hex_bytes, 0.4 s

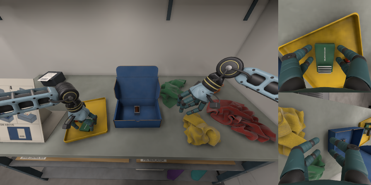R 203 362 313, -43 90 -1, -90 -43 -1, 24, tips 18 -20 131, 19 20 131, -19 20 131, -19 -20 131. L -277 483 304, 0 100 0, -99 0 12, 63, tips 18 40 131, 19 -39 131, -19 -40 131, -19 40 131. Base. Camera 1328, 0 65 76, 100 0 0

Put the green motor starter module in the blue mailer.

800800800800800800C828008008008008008008008008008008008008007FF8068008008007348007DE80080082A8018008278018007DE800800800800
